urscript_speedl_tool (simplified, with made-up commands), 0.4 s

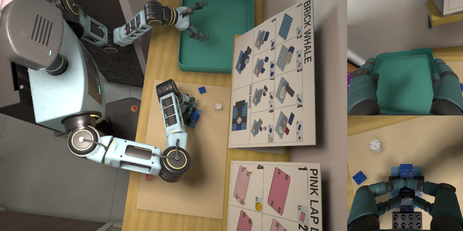R 61 1070 266, 41 89 -17, -38 0 -92, 0, tips 19 -7 108, 19 7 108, -19 22 106, -19 -15 107. L 113 870 596, 87 47 17, 4 28 -96, 112, tips 19 66 131, 19 -66 131, -19 -66 131, -19 66 131. Base. Camera 1147, -1 97 23, 100 1 0

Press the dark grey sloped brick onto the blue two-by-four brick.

right: speedl(in_tool([0.013, 0.000, -0.025, 0.00, 0.00, 0.00]), a=5)
right: rq_move(231)
right: set_thumb([0.000, -0.024, 0.004])
right: set_index([0.000, 0.025, 0.004])
right: set_middle([0.000, 0.007, 0.003])
right: set_ring([0.000, -0.014, 0.003])
left: speedl(in_tool([0.000, 0.000, 0.001, 0.00, 0.00, 0.00]), a=5)
left: rq_move(0)
left: set_thumb([0.000, 0.000, 0.000])
left: set_index([0.000, 0.000, 0.000])
left: set_middle([0.000, 0.000, 0.000])
left: set_ring([0.000, 0.000, 0.000])
set_base([0.000, 0.000, 0.000])
